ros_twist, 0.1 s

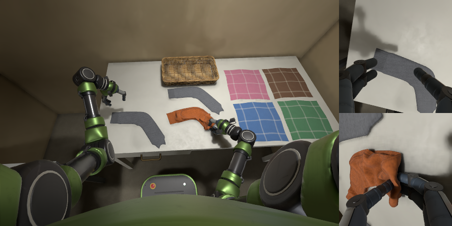R 440 -274 820, 41 31 -85, -68 -51 -52, 4, tips 0 -10 144, 12 11 146, -12 10 146. L 583 280 927, 0 0 -100, 25 -97 0, 65, tips 0 42 146, 12 -40 147, -12 -40 147. Base. Head -3 62. Camera 97 -3 1663, 47 -2 -88, -5 -100 0

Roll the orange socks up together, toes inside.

right_twist: {linear: {x: -0.010, y: -0.009, z: 0.001}, angular: {x: -0.14, y: 0.17, z: 0.00}}
right_gripper: {position: 0.017}
right_thumb: {thumb_x: 0.000, thumb_y: -0.036, thumb_z: -0.001}
right_index: {index_x: 0.000, index_y: 0.030, index_z: 0.003}
right_middle: {middle_x: 0.000, middle_y: 0.029, middle_z: 0.003}
left_twist: {linear: {x: 0.000, y: 0.000, z: 0.000}, angular: {x: 0.00, y: 0.00, z: 0.00}}
left_gripper: {position: 0.065}
left_thumb: {thumb_x: 0.000, thumb_y: 0.000, thumb_z: 0.000}
left_index: {index_x: 0.000, index_y: 0.000, index_z: 0.000}
left_middle: {middle_x: 0.000, middle_y: 0.000, middle_z: 0.000}
cmd_vel: {linear: {x: 0.000, y: 0.000}, angular: {z: 0.00}}
head: {pan: 0.00, tilt: 0.00}
